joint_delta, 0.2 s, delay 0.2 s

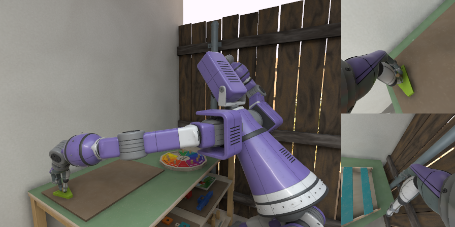R joints 167 62 -80 85 -105 115 -138, 474 -409 436, 0 0 -100, 87 -50 0, 96, tips 15 -12 123, 21 106 124, 4 106 125, -13 107 122. L joints 122 73 -100 46 120 -48 -36, 547 632 37, 0 0 -100, -100 -3 0, 8, tips 15 -36 125, 24 -58 126, 6 -58 126, -10 -40 66. Torso joints 301. Base. Camera -342 800 469, 74 -66 -14, -67 -74 -2

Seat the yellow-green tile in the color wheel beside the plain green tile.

Rt500500500i500500500m500500500r500500500 L519506502511479486516492t500497499i500500500m500502499r500500498 B500500500
